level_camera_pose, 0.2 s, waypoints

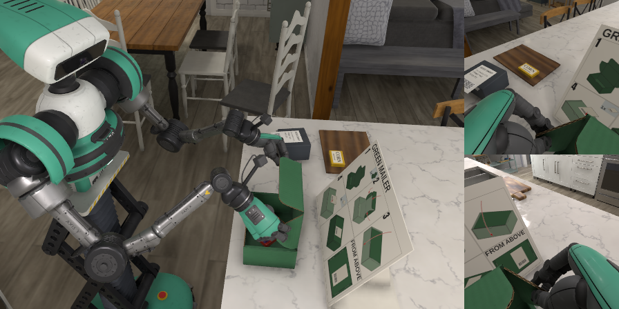R 132 774 676, 53 77 35, 45 10 -89, 0, tips 15 40 124, 24 53 126, 6 52 124, -10 43 56, -22 42 51. L 161 778 935, 44 79 -43, -59 -10 -80, 0, tips 14 -40 123, 26 -51 126, 9 -53 125, -10 -43 56, -22 -42 51. Base. Camera 961, 0 62 79, 100 0 0
R533694419553577535545510411000t500500500i500500500m500500500r500500500l500500500 L540695484544579457441490420000t500500500i500500500m500500500r500500500l500500500 B500500500

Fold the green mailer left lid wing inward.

R532694424556576533529520406000t504527487i496485493m500490495r500499500 L539695479548577458455480413000t503476489i494513495m495514493r500501500
